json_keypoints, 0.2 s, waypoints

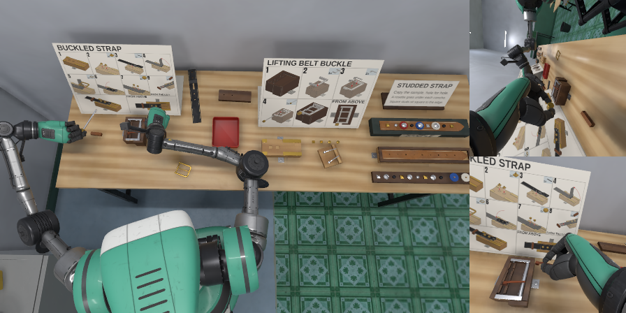R 621 56 101, 27 42 -87, 91 -41 8, 0, tips 15 38 124, 16 53 126, 6 44 66, -10 41 59, -21 40 54. L 601 300 132, 45 -43 -78, 51 84 -17, 3, tips 15 -34 124, 16 -60 124, 6 -45 62, -10 -43 56, -22 -42 51. Base. Camera 121 -187 1149, 28 -5 -96, -16 -99 1
{"right": {"points": [589.6, 5.9, 204.7, 612.4, 60.4, 99.8, 630.6, 52.1, 101.4], "thumb": [15.1, 38.1, 124.1], "index": [16.4, 53.1, 125.8], "middle": [6.4, 43.8, 66.2], "ring": [-9.5, 41.1, 59.3], "little": [-21.2, 40.3, 53.8]}, "left": {"points": [547.7, 352.4, 225.4, 607.3, 310.1, 129.6, 595.6, 290.8, 133.6], "thumb": [15.1, -34.4, 123.7], "index": [15.8, -59.8, 124.1], "middle": [6.3, -44.9, 62.3], "ring": [-10.1, -43.3, 55.8], "little": [-21.9, -42.0, 50.6]}, "base": [0.0, 0.0, 0.000]}

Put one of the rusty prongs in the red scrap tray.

{"right": {"points": [573.6, -42.5, 205.7, 604.4, 6.9, 100.3, 621.0, -4.1, 101.9], "thumb": [15.9, 43.7, 122.5], "index": [17.4, 47.1, 123.8], "middle": [6.4, 43.7, 66.1], "ring": [-9.7, 40.9, 59.8], "little": [-20.9, 39.7, 54.4]}, "left": {"points": [547.6, 352.5, 225.6, 606.5, 309.0, 130.1, 596.3, 292.2, 133.5], "thumb": [16.9, -48.5, 119.3], "index": [17.7, -47.1, 119.4], "middle": [6.2, -44.6, 63.1], "ring": [-10.4, -43.0, 55.5], "little": [-21.5, -41.7, 50.9]}, "base": [-0.1, -0.1, 0.000]}
